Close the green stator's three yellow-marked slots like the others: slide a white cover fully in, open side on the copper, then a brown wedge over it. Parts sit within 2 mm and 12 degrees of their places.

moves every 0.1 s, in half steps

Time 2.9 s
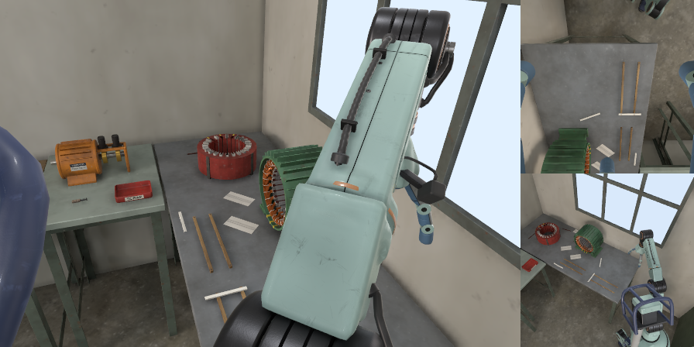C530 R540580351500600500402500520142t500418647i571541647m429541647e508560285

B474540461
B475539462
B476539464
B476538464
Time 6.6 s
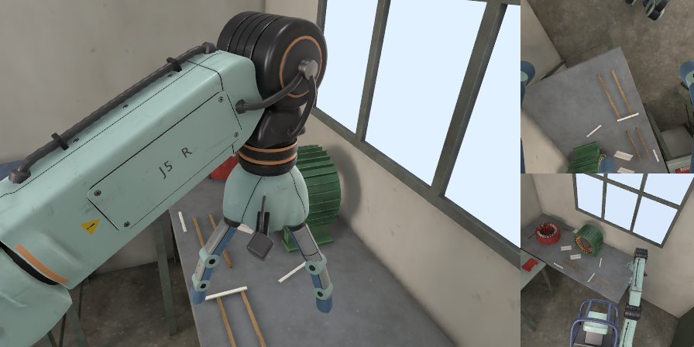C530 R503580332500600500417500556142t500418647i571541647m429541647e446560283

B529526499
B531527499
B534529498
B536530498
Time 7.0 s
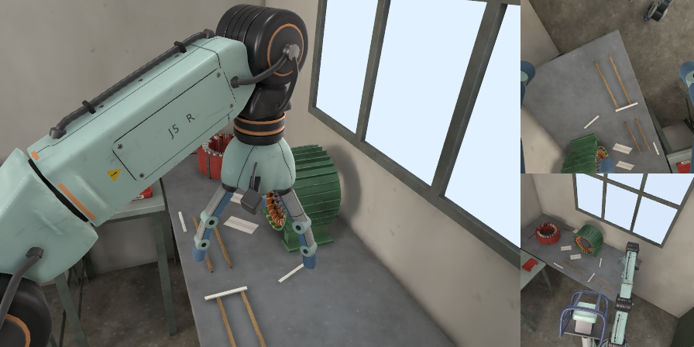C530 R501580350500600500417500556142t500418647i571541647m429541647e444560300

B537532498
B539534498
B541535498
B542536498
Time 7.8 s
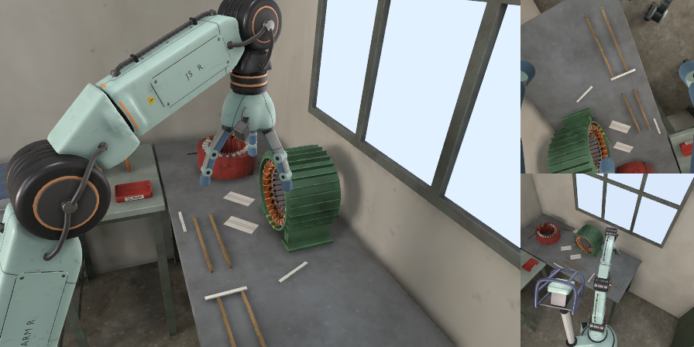C530 R497580396500600500418500557142t500418647i571541647m429541647e439560347

B547540498
B547540498
B547541498
B547541498
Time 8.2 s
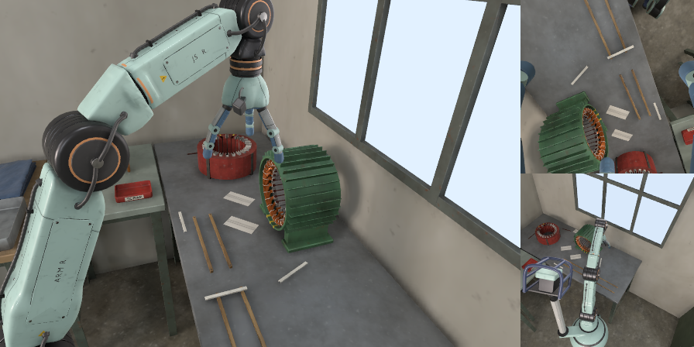C530 R494580422500600500418500558142t500418647i571541647m429541647e436560373

B547541498
B547540498
B547540497
B546539497
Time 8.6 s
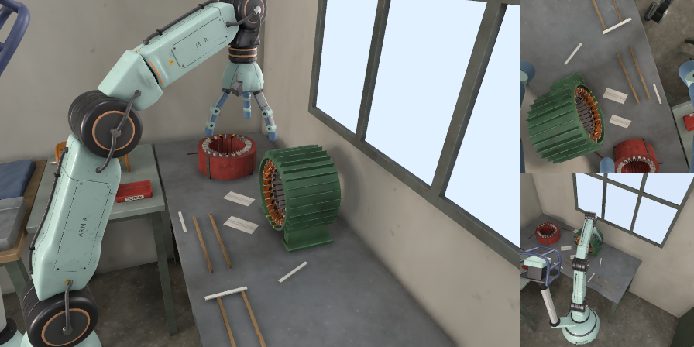C530 R492580448500600500419500558142t500418647i571541647m429541647e433560400

B545538498
B544538498
B543537498
B541536498
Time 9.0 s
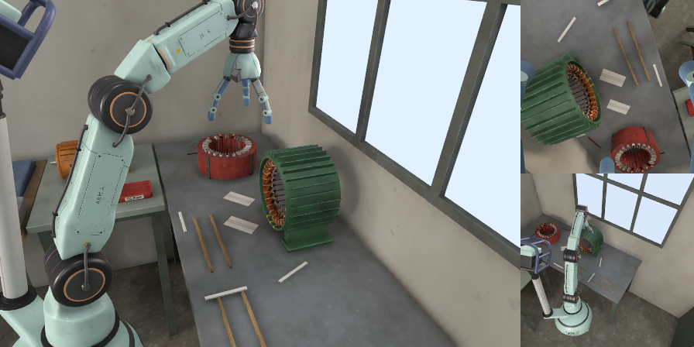C530 R490580473500600500419500559142t500418647i571541647m429541647e431560425

B540535498
B539533498
B537531499
B535530499
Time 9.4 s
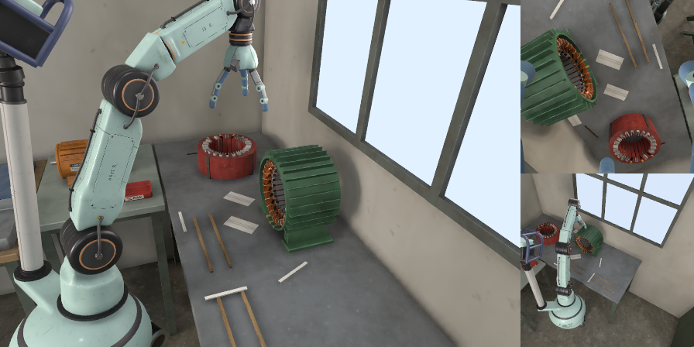C530 R489580495500600500419500559142t500418647i571541647m429541647e429560447

B533529498
B531527498
B529525499
B527523499
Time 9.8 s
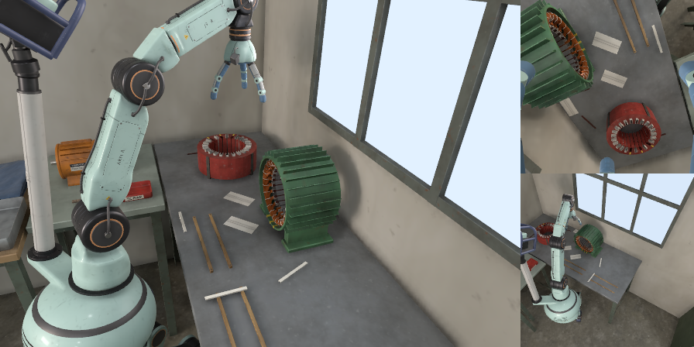C530 R487580513500600500420500559142t500418647i571541647m429541647e428560465

B525521499
B522519499
B519517499
B517514499
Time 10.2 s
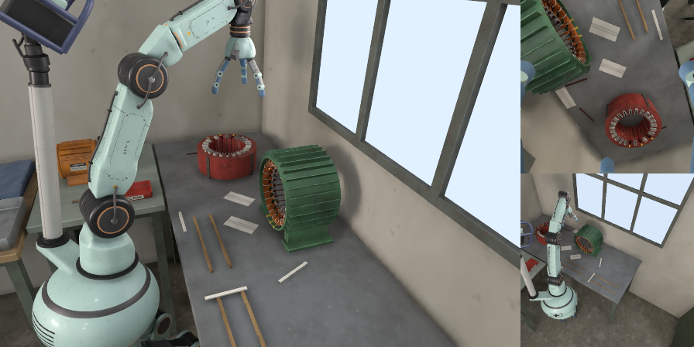C530 R486580526500600500420500560142t500418647i571541647m429541647e427560478

B514512499
B512510499
B509508500
B506505500
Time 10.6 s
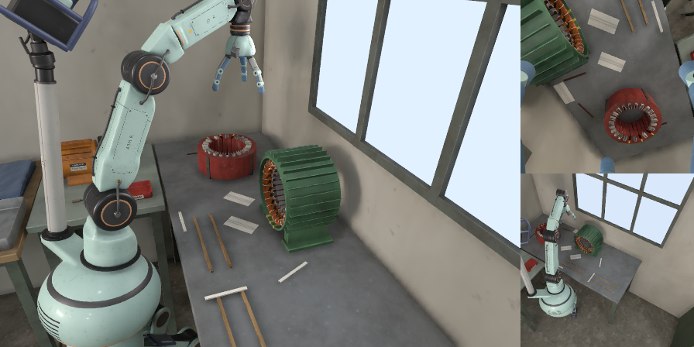C530 R486580532500600500420500560142t500418647i571541647m429541647e427560485

B503503500
hold
hold
hold
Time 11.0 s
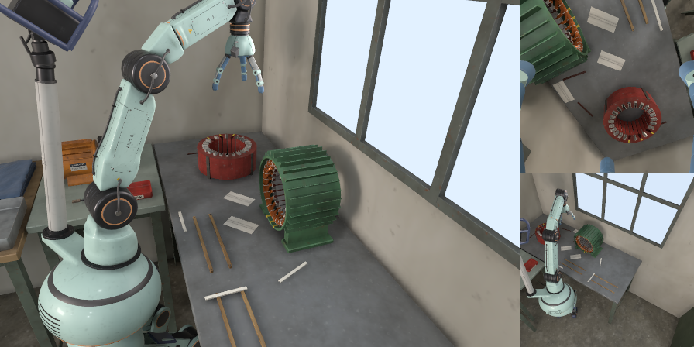C530 R486580533500600500420500560142t500418647i571541647m429541647e426560486

R500510500e500508500
R500526500e500524500
R500540500e500538500
R500548500e498540500
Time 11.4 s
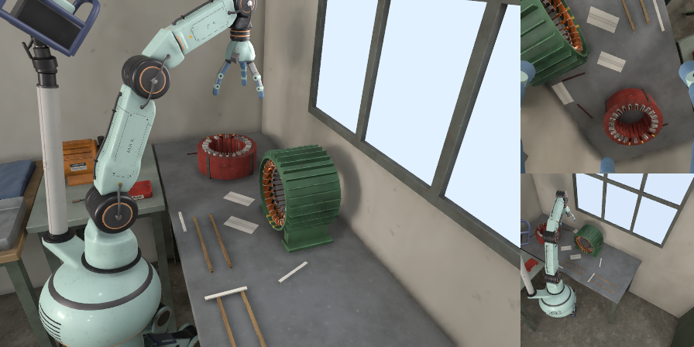C530 R486585533500600500420500560142t500418647i571541647m429541647e426564486

R500550500e496538499
R500546500e498540500
R500532500e503544505
Re503526505
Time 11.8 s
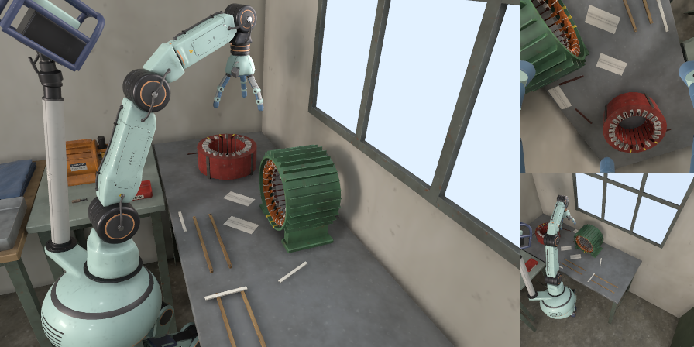C530 R486595533500600500420500560142t500418647i571541647m429541647e426573486

R500502500
hold
hold
hold
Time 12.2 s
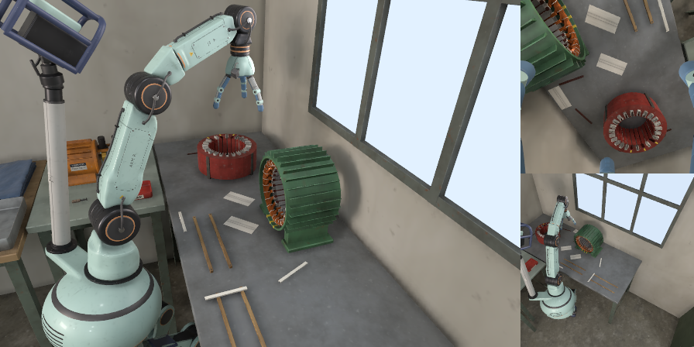C530 R486595533500600500420500560142t500418647i571541647m429541647e426574486

R502510488t500511500i491495500m509495500
R505522472500502500500t500512500i490494500m510494500
R510536455t500511500i490495500m510495500
R514546442500502500500t500507499i491495499m509495499
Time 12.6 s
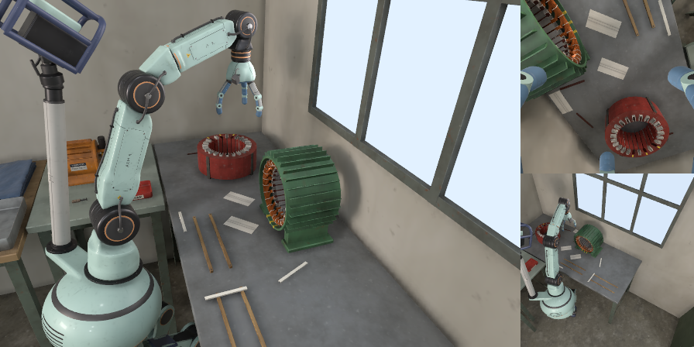C530 R487600528500600500420500560125t500430647i561535647m439535647e422572482

R516554432500504500500t500506500i491495500m509495500
R516556430t500505500i491494500m509494500
R516556430498504498500t500506500i490494500m510494500
R516556430498504500500t500507500i490494500m510494500
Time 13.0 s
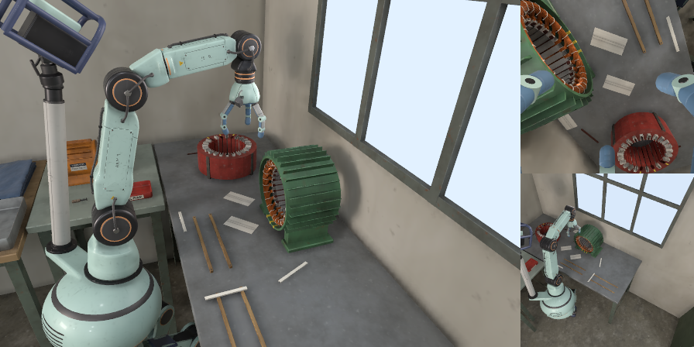C530 R491612513500600500422499563104t500437647i551529647m449529647e414569476

R516554430498504500500t500508500i490494500m510494500
R516556430t500508500i490494500m510494500
R514556429498504498500t500508500i490494500m510494500
R514556429t500508500i490494500m510494500
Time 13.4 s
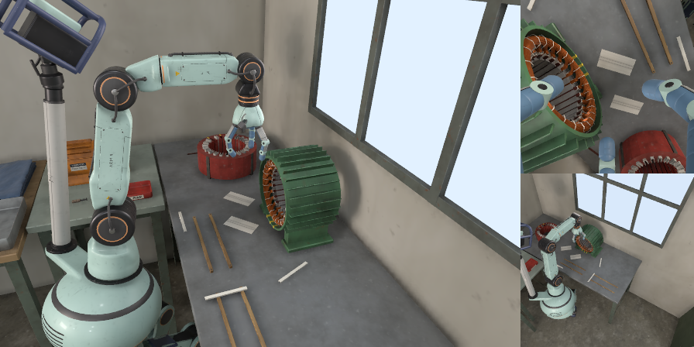C530 R494624497500600500424500565079t500446647i539522647m461522647e410568475

R516556430500504500500t500508500i489494500m511494500
R516556430t500511500i489494500m511494500
R516556430498504500500t500512500i489494500m511494500
R516556430t500512500i489494500m511494500
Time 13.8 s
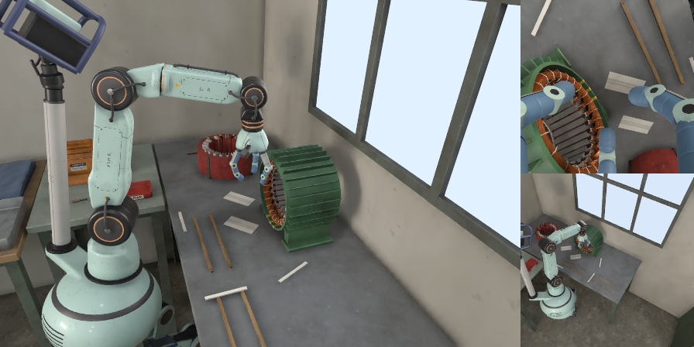C530 R497636482499600501425499567053t500458647i527515647m473515647e411568475

R516556430498504500500t500512500i495497500m505497500
R516556430498504500500t500513500i495497500m505497500
R516556430498504500500t500513500
R516556430t500503499i493496498m507496498
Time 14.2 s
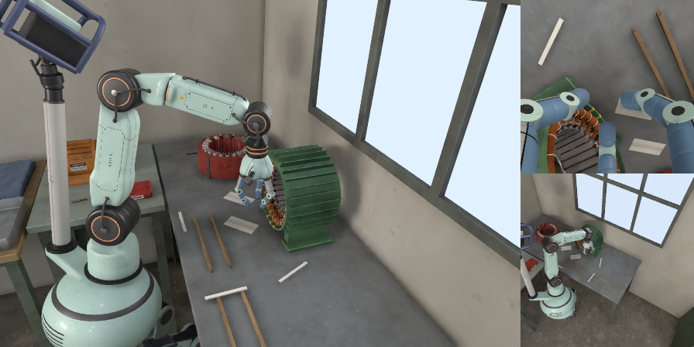C530 R501648466499600500427499569032t500474647i520511647m480511647e416569474

R516556430498504498500t500510495i483490491m517490491
R516558430t500503500i500500499m500500499
R519560434500504500500i504503502m496503502
R524564441500504500500i509505504m491505504
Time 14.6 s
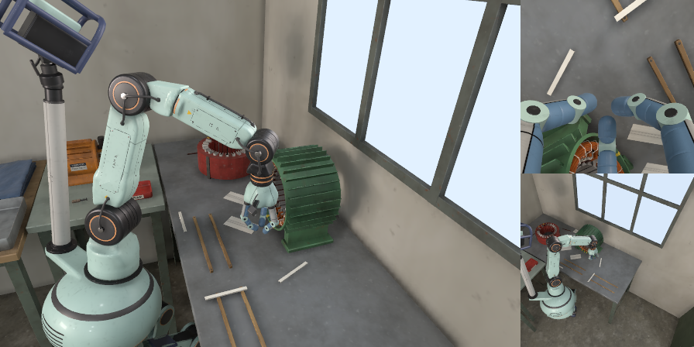C530 R504661451500600501429499571019t500479646i514508644m486508644e424570471

R533568459498504500500
R540574478498504500500
R547576498498504500500
R551574509498504498500
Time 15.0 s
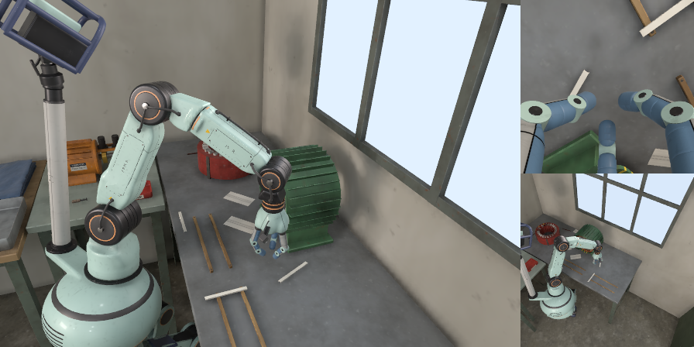C530 R513677446499600500431499573026t500479647i518510646m482510646e438575468

R545568508500504498500
R537558498
R524540492500502498500
R512524488
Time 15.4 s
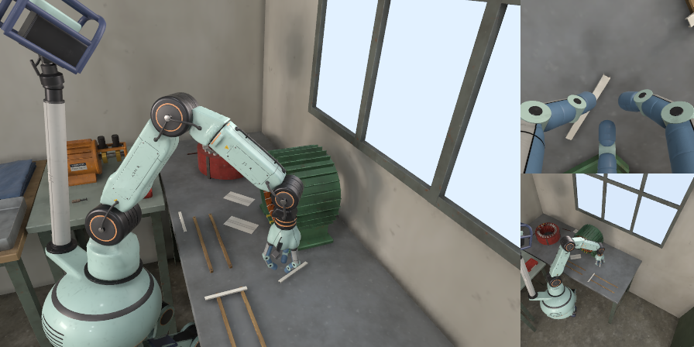C530 R521689446499600500433499574026t500479647i518511646m482510646e449581466

R504510490
hold
hold
hold
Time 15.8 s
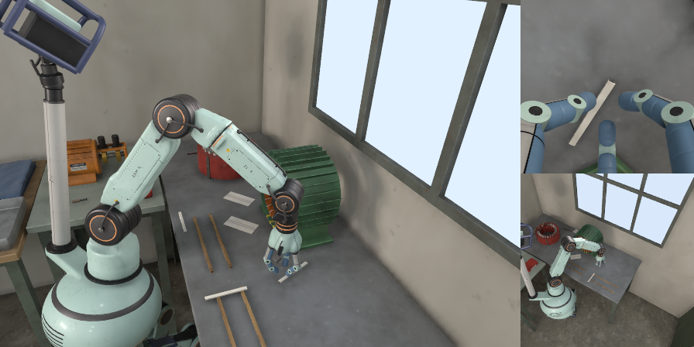C530 R521691444500600500433500574026t500479647i518511646m482510646e450582465

R499514506
R500530510
R500538510
R498540510
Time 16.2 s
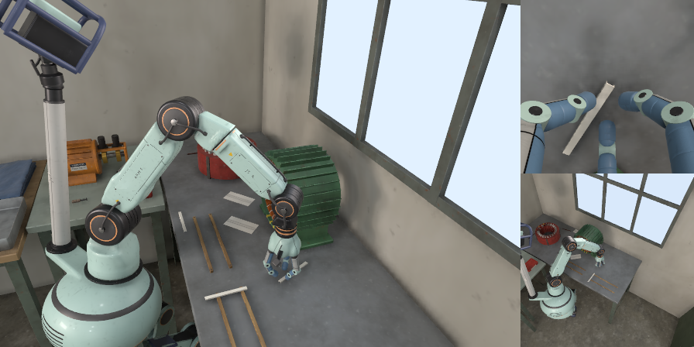C530 R521697446500600500433500574026t500479647i518511646m482510646e452583465

R499534506
R500524502
R500522502
R500524502i500500501m500500501
R500526502
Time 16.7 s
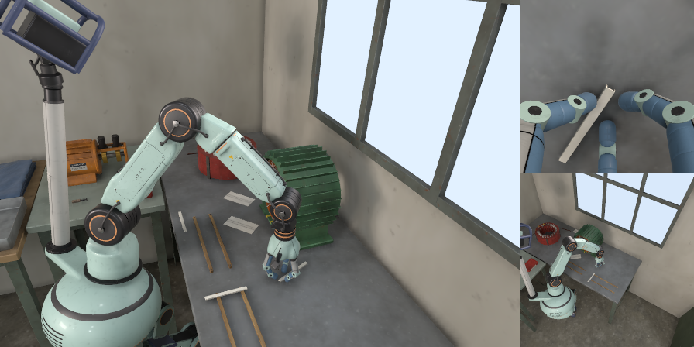C530 R521699447501600500433501574026t500480646i518511645m482511646e454584466

Rt500504499i495497499m505497499
Rt500508497i490494496m510494496
Rt500511496i487493494m513492494
R498522502t500507498i491495496m509494496
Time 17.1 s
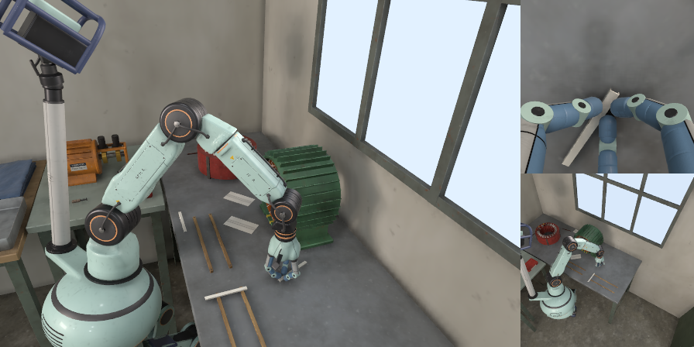C530 R522700447501600499433501574008t500487642i509506642m491506642e454584466

Rt500500502i501500501m499500501
R495510503t500494504i509504504m491504504
R495502503i510504505
R498502502m492503503
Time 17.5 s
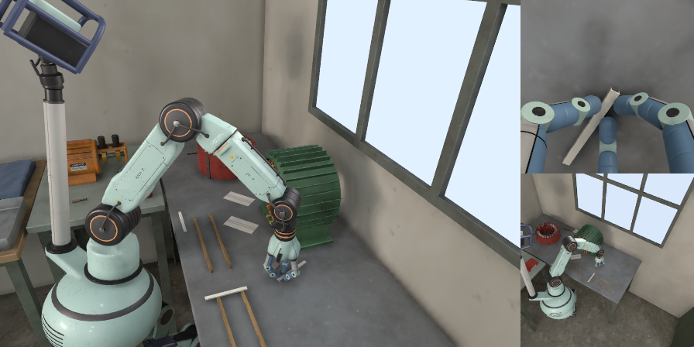C530 R521699447501600500433501574016t500484645i514508644m486509644e454584466

R498504500t500495502i504502502
Rt500495502
hold
Rt500499501i502501501m500500501
Rt500502500i497498499m504498499
Rt500506498i493496497m508495497
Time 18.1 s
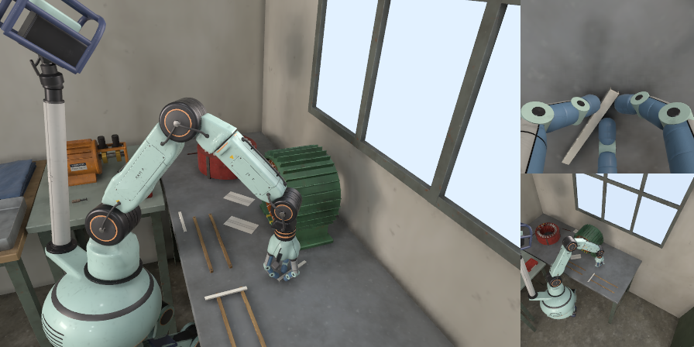C530 R521699447501600500433500574016t500484645i514508645m486508645e453584466

hold
Rt500505498i494496497m506496497
R500496500t500501500i500499500m500499500
R500490500i502500501
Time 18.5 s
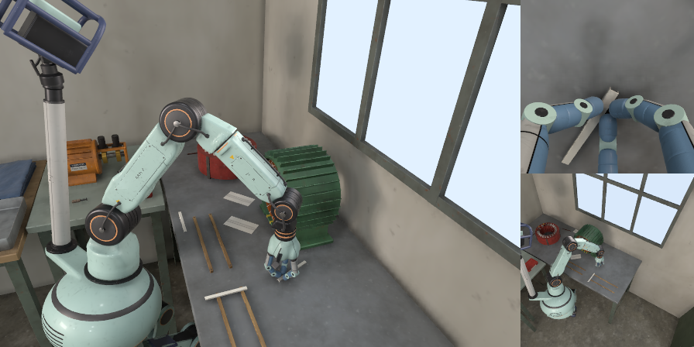C530 R521699447500600500433500574007t500487644i509506643m491506643e454584466

R500480500t500501500i502500501
R500474500t500501500i499499500m501499500
R500468500t500502500i497498499m503499499
R500466500t500499502i501501503m498501503
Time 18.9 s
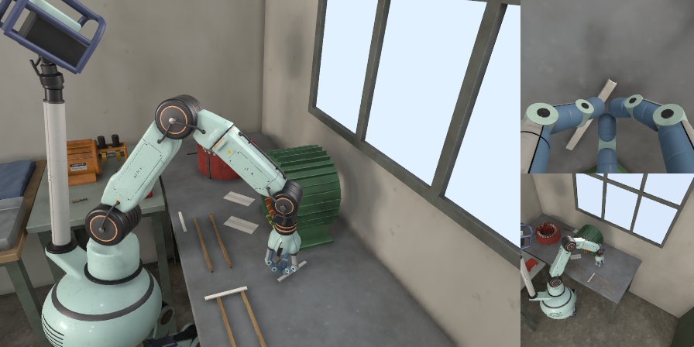C530 R521693447500600500433500574004t500489644i508505643m492505643e451582466

R500468500t500499503i502501504m498501504
R500476500t500500502i501501503m499501503
R500488500t500503501i498499501m502499501
R500496500t500505500i496498500m504498500
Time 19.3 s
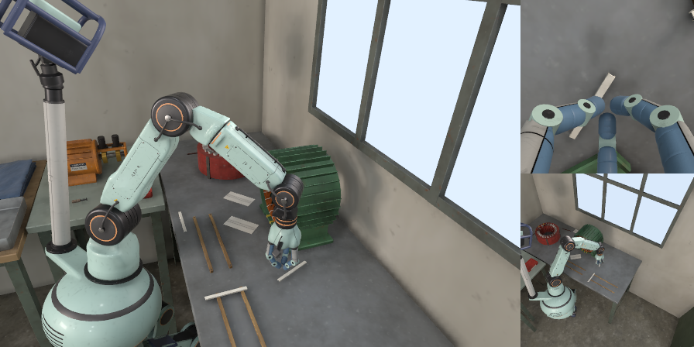C530 R521689447500600500433500574006t500489646i510506647m490506646e449581466

Rt500505500i496497500m504498500
Rt500505500i496497500m504498500
Rt500492500i507504500m493504500
R500504500t500486500i511506500m489506500
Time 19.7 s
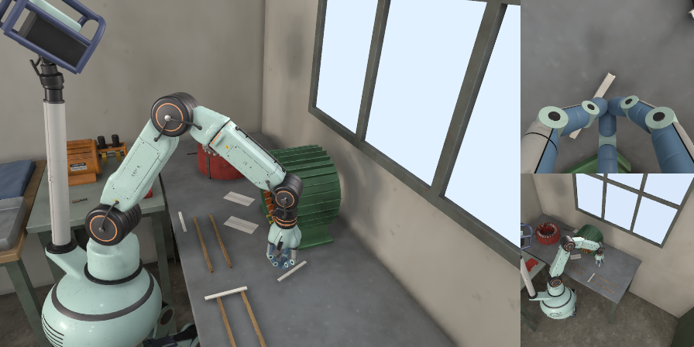C530 R521689447500600500433500574006t500489647i509506647m491506647e449581466

R502508500
R502510500t500493500i507504500
R500508500
R500504500
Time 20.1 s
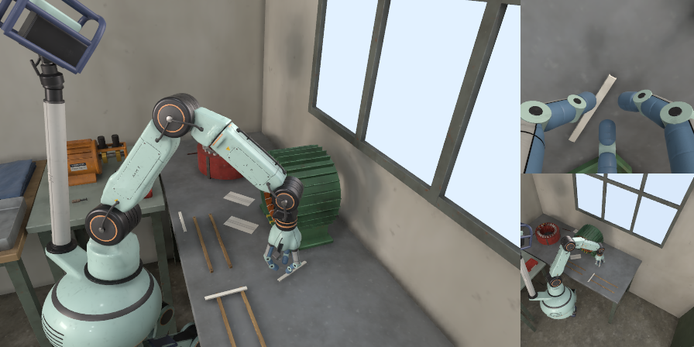C530 R521690447500600500433500574026t500479647i518510647m482510647e450581466

R500502500
hold
hold
R498514500
R496528501
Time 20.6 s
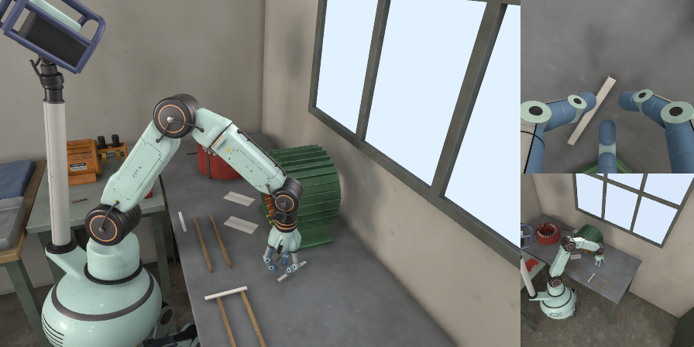C530 R521693447500600500433500574026t500479647i518511647m482511647e450582466

R495538503500502500500
R495538503
R498528502
R498514500
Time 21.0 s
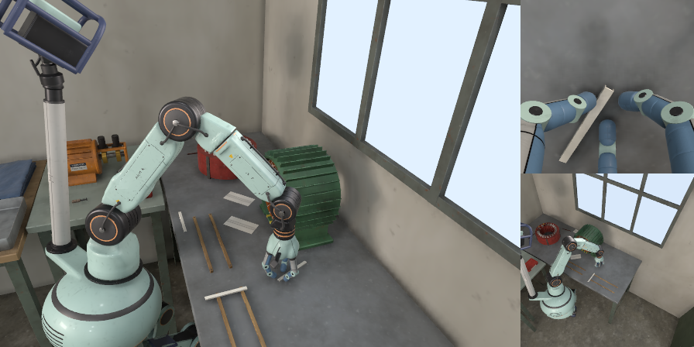C530 R520699447500600500434500575026t500479647i518511646m482511647e453584466

R500508500
hold
Rt500499500
hold
Rt500505500i496498500m504497500
Rt500504500
Rt500505500
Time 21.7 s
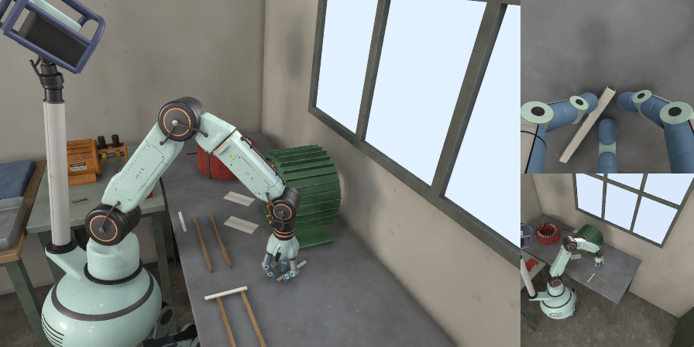C530 R520699447500600500434500575021t500482646i516510646m484509646e453584466

Rt500505500i496498500m504498500
Rm504498500
Rt500504500i497498500m504498500
Rt500500501i497498500m504498500
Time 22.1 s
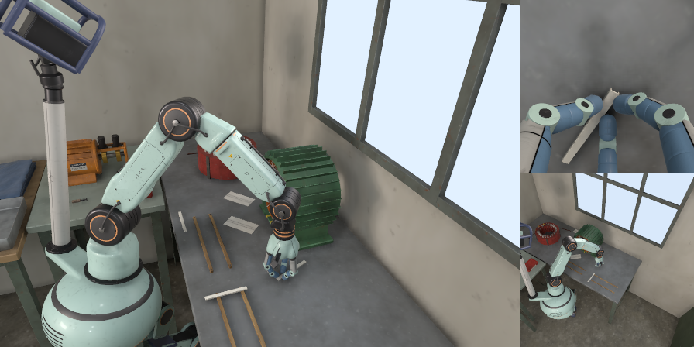C530 R520699447501600500434500575012t500486647i513508646m488507646e453584466

R498508502500500502500t500499500i497498500m504497500
Ri496497500m504497500
R498508500m504497500
Ri496497500m504497500
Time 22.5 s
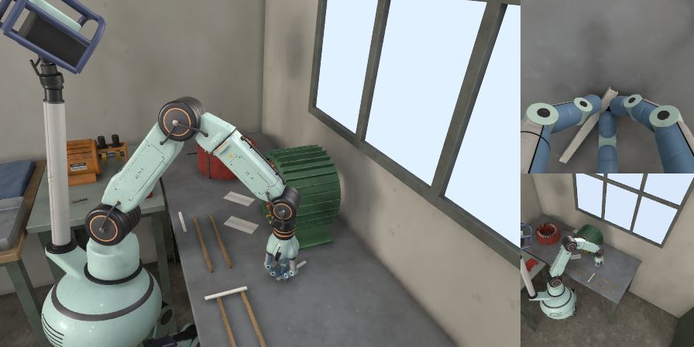C530 R520699448500600500434500575008t500485647i510506646m492505647e453584466

Ri496497500m504497500
Ri496497500m504497500
Ri496497500
Rt500503499i498498498m502498498
Rt500506498i494496496m506496496
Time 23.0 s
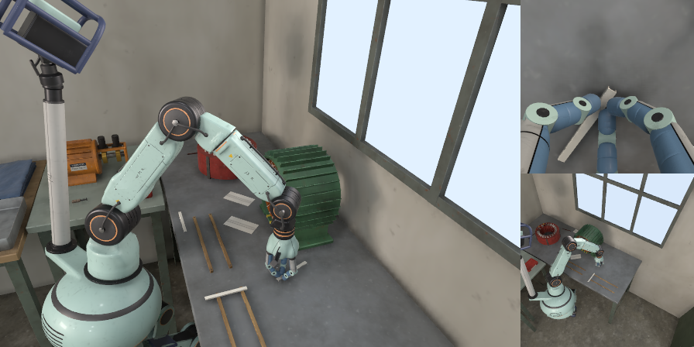C530 R520699448500600500434500575005t500484647i507504647m494503647e453584466

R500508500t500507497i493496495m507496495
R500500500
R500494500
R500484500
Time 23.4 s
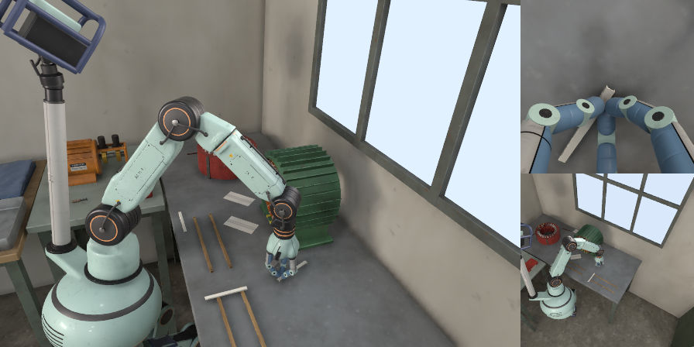C530 R520698447500600500434500575001t500488645i507503646m494502646e453584466

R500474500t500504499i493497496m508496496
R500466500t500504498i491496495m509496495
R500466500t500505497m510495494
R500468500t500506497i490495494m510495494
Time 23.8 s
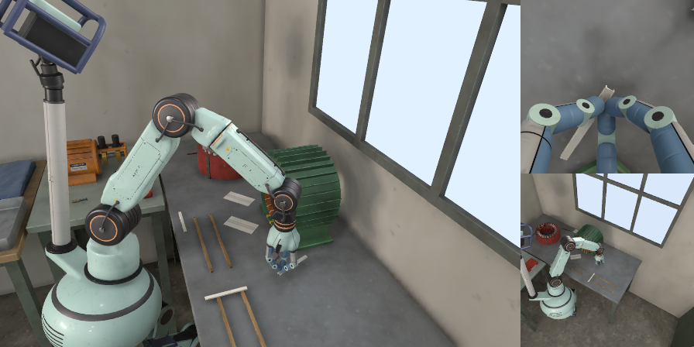C530 R520691447500600500434500575000t500488645i506502646m495502646e450581466

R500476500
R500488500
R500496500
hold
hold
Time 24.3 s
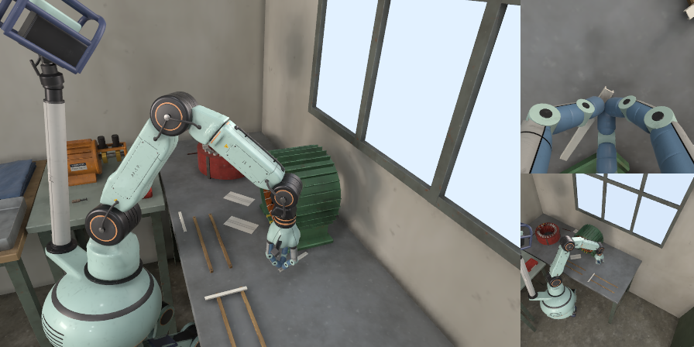C530 R520689447500600500434500575000t500488645i506502645m495502646e448580467

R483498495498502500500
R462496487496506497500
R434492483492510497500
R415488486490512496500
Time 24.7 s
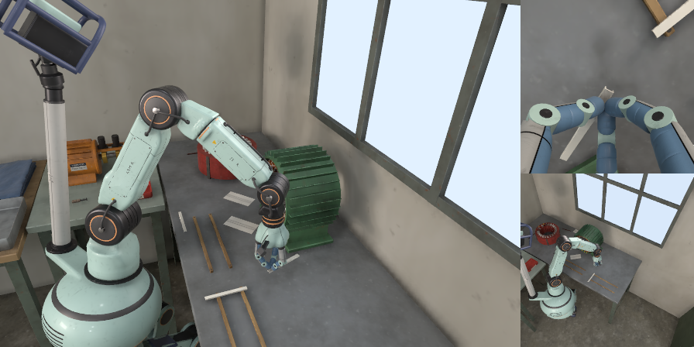C530 R510687445502600496438504578000t500488645i506502645m495502646e442577468

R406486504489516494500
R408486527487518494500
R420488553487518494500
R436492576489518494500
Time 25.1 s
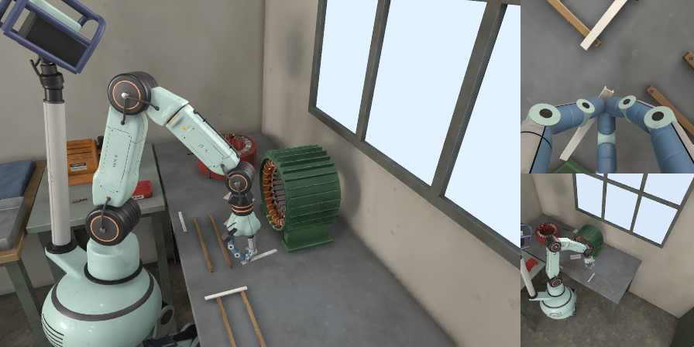C530 R492684452506599486449515585000t500488645i506502645m495502646e422570473

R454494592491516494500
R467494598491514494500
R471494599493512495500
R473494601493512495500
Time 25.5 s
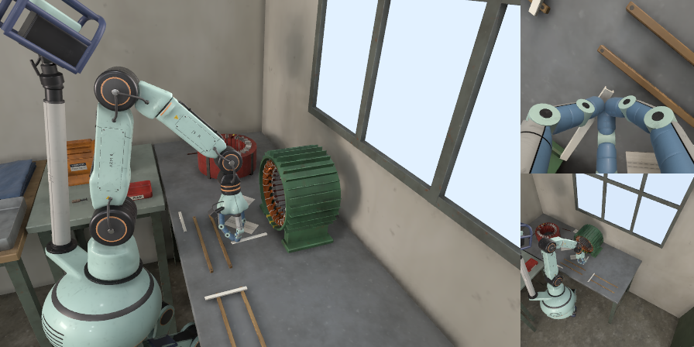C530 R484683473510597478459524588000t500488645i506502645m495502646e411568475

R477494600493514495500
R486496595495512493500
R507502576497510495500
R529508554498506498500
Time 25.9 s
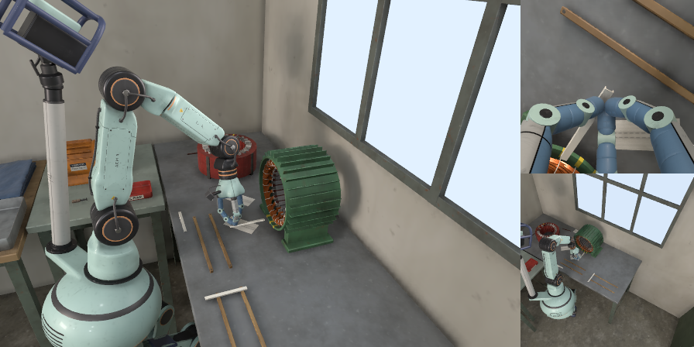C530 R483683491512595473467530590000t500488645i506502645m495502646e413568477

R535508530
R526504513
R512502502
R504502501
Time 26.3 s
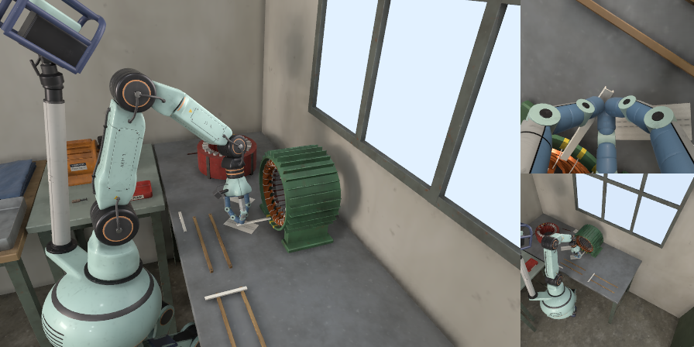C530 R488684493512596473468530590000t500488645i506502645m495502646e418570480

hold
hold
R510496504
R521492506500500502500
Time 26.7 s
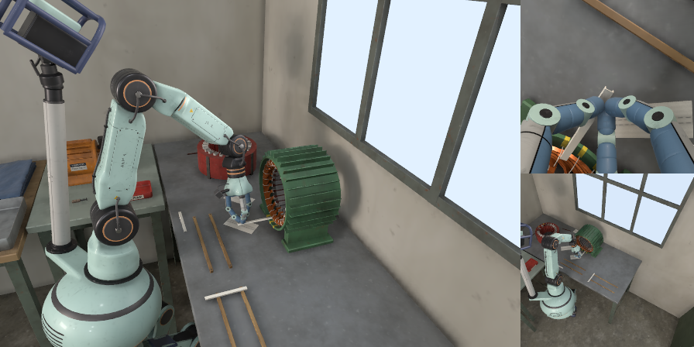C530 R489683494512596473467529590000t500488645i506502645m495502646e419570480

R531490507
R535490508
R533492510502500500500
R529494509
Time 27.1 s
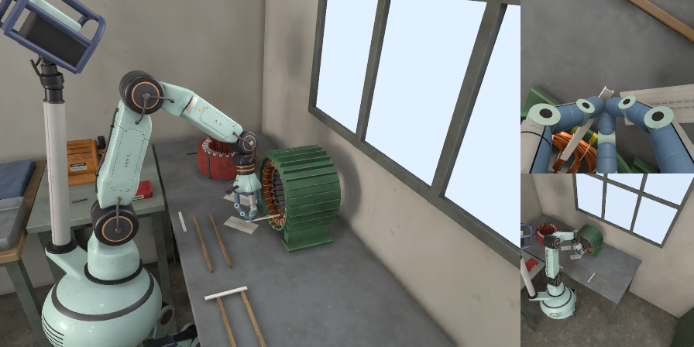C530 R496681496511596474467528590000t500488645i506502645m495502646e423572482

R527498509
R525500508
R525502508
R525502508500498498500
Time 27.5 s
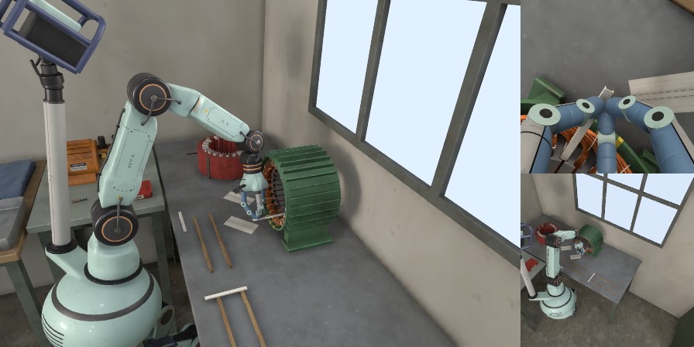C530 R502681498511596474467528590000t500488645i506502645m495502646e428574484

R525504508501498494500
R523506508503498492500
R519506507503498492500
R515504505501498494500
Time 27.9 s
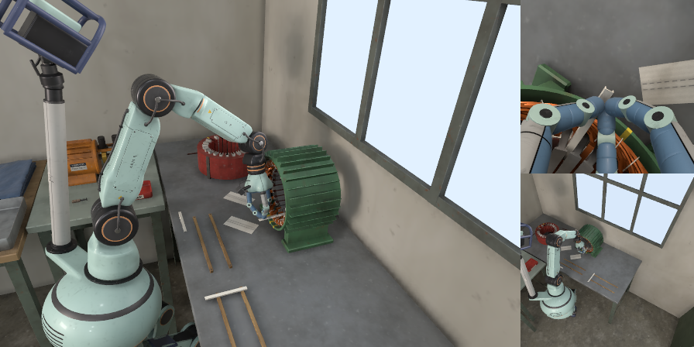C530 R506682499516596475467528590000t500488645i506502645m495502646e430575485

R508500501501498496500
R502500500
hold
R500500500
Ri490496494
